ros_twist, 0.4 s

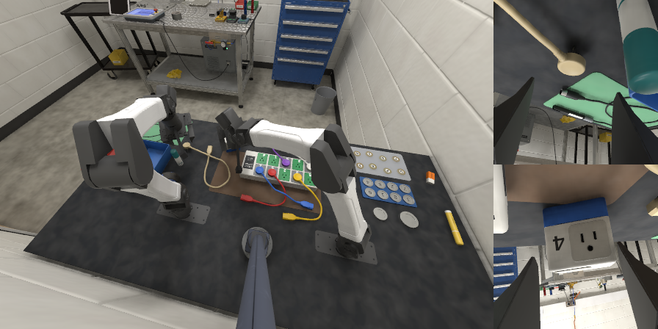R 366 171 69, 63 35 -69, -49 87 0, 75. L 319 394 87, 38 23 -90, -46 88 3, 75. Camera -91 15 633, 54 12 -83, 21 -98 0

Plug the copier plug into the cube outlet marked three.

right_twist: {linear: {x: 0.007, y: 0.015, z: 0.002}, angular: {x: 0.03, y: -0.01, z: 0.01}}
right_gripper: {position: 0.075}
left_twist: {linear: {x: 0.000, y: 0.000, z: -0.011}, angular: {x: -0.03, y: 0.07, z: -0.02}}
left_gripper: {position: 0.075}
